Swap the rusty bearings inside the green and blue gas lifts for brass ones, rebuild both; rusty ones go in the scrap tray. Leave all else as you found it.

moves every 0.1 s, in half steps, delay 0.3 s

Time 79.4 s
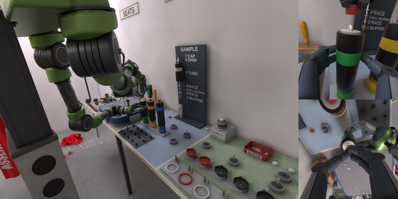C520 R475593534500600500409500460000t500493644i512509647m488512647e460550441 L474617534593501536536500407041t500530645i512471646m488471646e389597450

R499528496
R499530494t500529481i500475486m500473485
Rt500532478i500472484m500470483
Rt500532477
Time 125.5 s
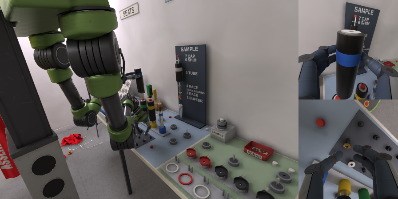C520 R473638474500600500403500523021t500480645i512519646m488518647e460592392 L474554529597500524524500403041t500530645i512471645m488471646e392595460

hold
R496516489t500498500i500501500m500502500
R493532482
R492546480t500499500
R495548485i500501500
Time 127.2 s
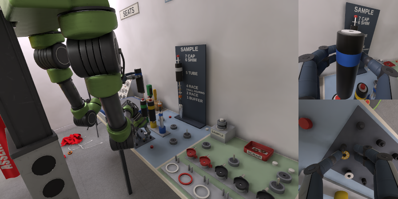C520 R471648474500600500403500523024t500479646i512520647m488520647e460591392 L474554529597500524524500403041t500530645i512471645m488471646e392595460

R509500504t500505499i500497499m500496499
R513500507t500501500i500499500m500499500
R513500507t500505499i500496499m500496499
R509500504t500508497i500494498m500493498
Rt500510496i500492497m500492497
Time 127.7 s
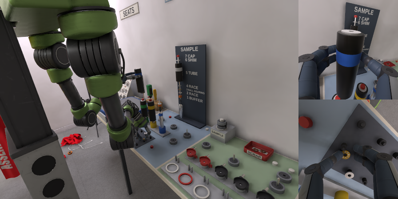C520 R472649475500600500403500523020t500481645i512519646m488518646e460591392 L474554529597500524524500403041t500530645i512471645m488471646e392595460

Rt500498501i500501501m500501501
Rt500494503i500503502
Rt500494503m500504502
Rm500502501
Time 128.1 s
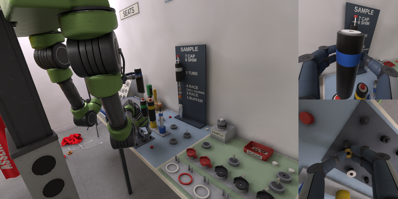C520 R473649476500600500403500523008t500488643i512512644m488513645e460591393 L474554529597500524524500403041t500530645i512471645m488471646e392595460

R500498500t500505500i500496500m500495500
R500498502
Rt500506500m500494500
R500498500t500499500i500496500m500494500
R500498498t500498500i500496501m500499500
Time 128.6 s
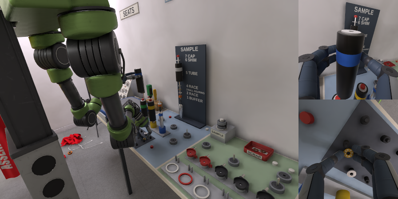C520 R473649476500600500403500523015t500483646i512515646m488516647e460591393 L474554529597500524524500403041t500530645i512471645m488471646e392595460

R500494498i500496500
R500488498i500495500
R500480498t500501499i500499499m500498499 Li500531489m500532488
R500468498t500505498i500497498m500494498
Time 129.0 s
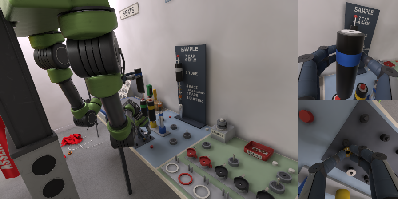C520 R473649476500600500403500523007t500486645i512510647m488510647e460591394 L474554529597500524524500403041t500530645i512471645m488471646e392595460

R501454496t500503500i500497500m500496500
R501436496500498500500t500503501m500496500
R503414494500492500500t500502501m500497501
R511394498500484500500t500504500m500497500
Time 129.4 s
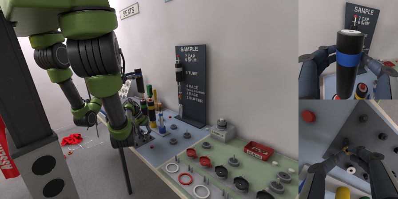C520 R473646477500600500403500523004t500487645i512507646m488509646e460591394 L474554529597500524524500403041t500530645i512471645m488471646e392595460

R518378500500472500500t500505500
R526374503500462500500t500503499i500497499m500497499
R529376506500454500500t500506497i500494498m500494498
R535384509500452498500t500510495i500491496m500491496
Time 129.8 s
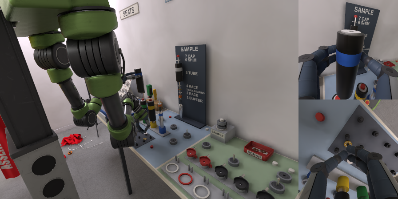C520 R474634476500600500402500519000t500491645i512504646m488505647e460591394 L474554529597500524524500403041t500530645i512471645m488471646e392595460

R538390512500450498500t500506497i500495498m500494498
R542394514500450498500t500501500i500499500m500499500
R544398515500450500500
R549400520500450500500m500499499
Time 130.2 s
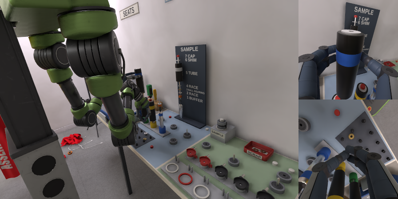C520 R478614478500600500400500497000t500494644i512502646m488502646e461590396 L474554529597500524524500403041t500530645i512471645m488471646e392595460

R555400523500450500500i500499499m500499499
R564398529500452500500
R573396533500454498500
R577404535500462498500
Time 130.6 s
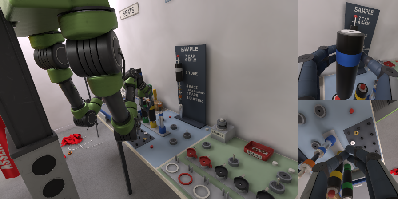C520 R485598481500600500405500469000t500494645i512503646m488503646e464587402 L474554529597500524524500403041t500530645i512471645m488471646e392595460

R577420535500472498500
R565448531
R545480521
R524502511
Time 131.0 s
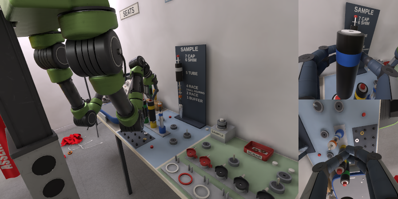C520 R496582486500600500416500446000t500494645i512503646m488503646e470581411 L474554529597500524524500403041t500530645i512471645m488471646e392595460

R510508502
R504504499502500500500
hold
R501500496
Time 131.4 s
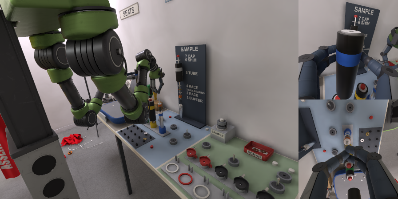C520 R505576491500600499420500440000t500494645i512503646m488503646e475577417 L474554529597500524524500403041t500530645i512471645m488471646e392595460

hold
hold
hold
R491494492t500500499i500500499m500500499
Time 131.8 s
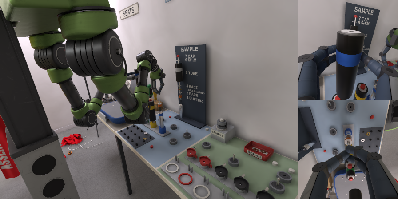C520 R505577491500600500420500440000t500494645i512503646m488503646e475577416 L474554529597500524524500403041t500530645i512471645m488471646e392595460

R480494488500502500500t500494500i500507500m500507500
R461516480500508500500t500488501i500514501m500514501
R444544473500516500500t500486501i500516501m500516501
R431578466500526500500
R426598463500536500500
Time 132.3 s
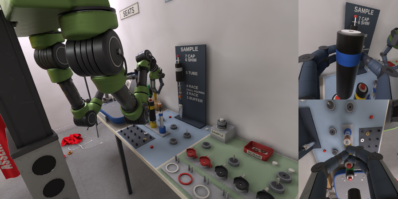C520 R504577491500600500419500441000t500491645i512506646m488506646e475577416 L474554529597500524524500403041t500530645i512471645m488471646e392595460

R426610461500544500500
R430616464500548500500
R435618467500550500500
R437622469500550500500
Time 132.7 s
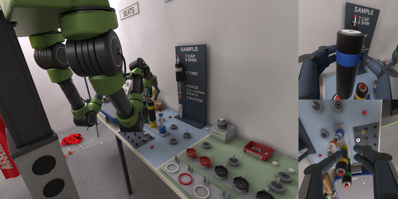C520 R493589486500600500412500453024t500479645i512520647m488520647e469583409 L474554529597500524524500403041t500530645i512471645m488471646e392595460

R441624470500548500500
R445628471500546500500
R452628474500538500500
R460626478500530500500
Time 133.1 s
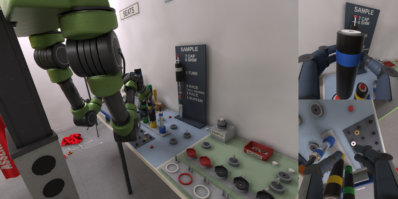C520 R482608481500600500402500479024t500479645i512520647m488520647e463588400 L474554529597500524524500403041t500530645i512471645m488471646e392595460

R473608482
R484582489
R493550493
hold
